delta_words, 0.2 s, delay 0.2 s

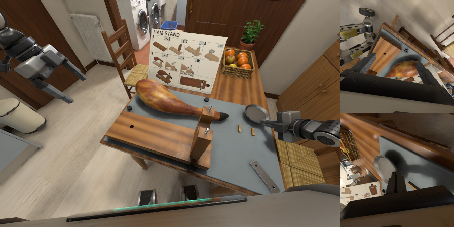R 438 455 291, -14 74 66, 15 67 -73, 3. L -331 270 318, 34 94 3, -9 0 100, 110. Base. Head -5 53. Camera 1267, 0 80 60, 100 0 0

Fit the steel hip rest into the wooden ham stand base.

R left 23 up 36 away 6 ccw 4 close 3 L right 0 B500500500
